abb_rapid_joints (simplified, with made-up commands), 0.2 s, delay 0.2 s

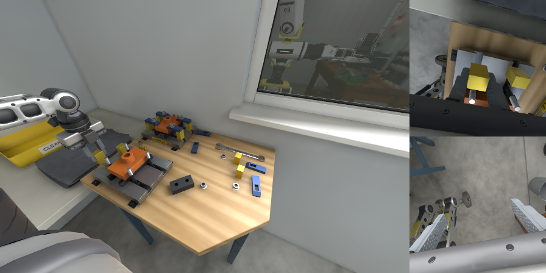R joints 117 101 -94 125 -81 111 -150, 269 -419 206, 0 0 -100, -7 -100 0, 110. L joints 79 107 -85 105 92 -83 89, 269 542 98, 0 0 -100, 100 1 0, 29. Torso joints 431. Base. Camera 118 37 457, 71 34 -61, 43 -90 0
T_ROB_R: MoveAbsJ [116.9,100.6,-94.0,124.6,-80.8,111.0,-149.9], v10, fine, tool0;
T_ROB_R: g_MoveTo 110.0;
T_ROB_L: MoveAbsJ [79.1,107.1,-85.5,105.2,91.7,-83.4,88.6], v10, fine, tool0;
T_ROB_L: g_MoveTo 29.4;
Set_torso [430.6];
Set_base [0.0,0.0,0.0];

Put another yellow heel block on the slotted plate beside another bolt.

T_ROB_R: MoveAbsJ [116.9,100.6,-94.0,124.6,-80.9,110.9,-149.9], v10, fine, tool0;
T_ROB_L: MoveAbsJ [80.9,106.5,-89.0,105.3,90.4,-82.0,89.3], v80, fine, tool0;
T_ROB_L: g_MoveTo 0.0;
Set_base [-0.2,0.0,0.0];
